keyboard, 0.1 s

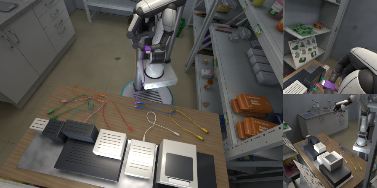R 33 298 376, -12 93 -34, -98 -16 -8, 4, tips 25 49 154, 25 84 156, 9 64 89, -14 61 79, -31 59 72. Base. Camera 810, 5 82 57, 100 -5 0

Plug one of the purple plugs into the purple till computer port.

> d6 r8 s10 k3 e2 x4
